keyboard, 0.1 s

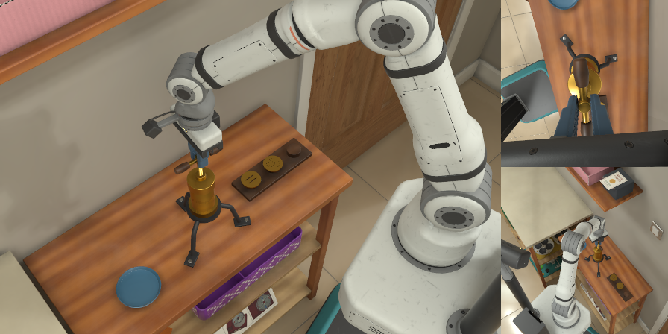R -98 941 706, 0 100 0, -59 0 81, 15. Base. Camera 1221, 0 81 59, 100 -1 0

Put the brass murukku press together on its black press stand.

> x8
